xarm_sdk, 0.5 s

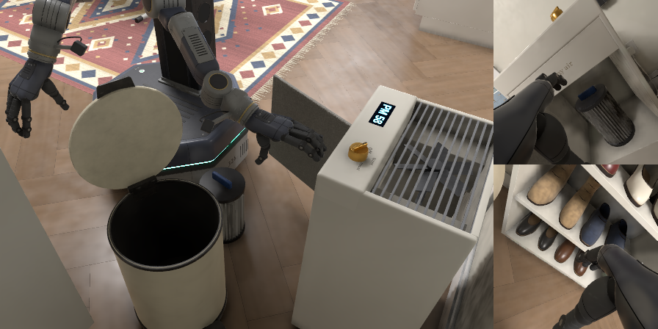R 428 11 452, 0 0 -100, 100 0 0, 96, tips 15 -12 123, 21 106 124, 4 106 125, -13 107 122, -28 104 102. L 211 547 403, 0 51 -86, 1 -86 -51, 96, tips 15 36 106, 21 -130 107, 4 -130 108, -13 -131 105, -30 -123 86. Camera 851 824 1076, -61 -37 -70, -53 85 1
right.set_servo_cartesian([427.6, 10.7, 452.2, -179.9, 0.1, 90.0])
right.set_gripper_position(850)
right.move_thumb(14.9, -12.0, 123.1)
right.move_index(21.1, 105.6, 124.2)
right.move_middle(3.9, 106.3, 125.3)
right.move_ring(-12.6, 106.7, 121.6)
right.move_little(-28.2, 104.3, 102.2)
left.set_servo_cartesian([210.5, 547.1, 402.6, -149.0, -0.4, 0.7])
left.set_gripper_position(850)
left.move_thumb(15.3, 36.0, 106.2)
left.move_index(21.0, -129.8, 106.7)
left.move_middle(3.8, -130.4, 108.2)
left.move_ring(-12.7, -130.7, 104.5)
left.move_little(-30.1, -122.6, 86.3)

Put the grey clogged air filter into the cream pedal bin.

right.set_servo_cartesian([427.5, 10.7, 407.1, -179.9, 0.1, 90.0])
left.set_servo_cartesian([209.9, 547.2, 357.4, -149.0, -0.4, 0.7])
left.move_thumb(15.9, 36.0, 106.7)
left.move_index(21.0, -129.6, 107.2)
left.move_middle(3.9, -130.8, 107.8)
left.move_little(-30.8, -124.8, 83.4)
